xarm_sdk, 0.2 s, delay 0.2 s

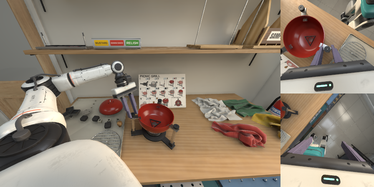R 336 -161 1257, 0 0 -100, 0 -100 0, 128. L 352 401 1022, 4 -40 -92, -100 -9 0, 35. Base. Head 50 30. Camera 128 69 1382, 56 66 -50, 77 -64 0
right.set_servo_cartesian([336.0, -161.4, 1257.5, 180.0, 0.1, 0.0])
right.set_gripper_position(850)
left.set_servo_cartesian([351.6, 401.0, 1022.3, -179.7, -23.6, -85.1])
left.set_gripper_position(232)
base.move(0.0, 0.0, 0.0)
head.move(50.0, 29.9)

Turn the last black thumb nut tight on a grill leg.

right.set_servo_cartesian([336.1, -161.3, 1257.8, 180.0, 0.0, 0.0])
left.set_servo_cartesian([352.4, 401.0, 1021.7, -179.9, -19.0, -43.0])
base.move(-0.1, 0.0, 0.0)
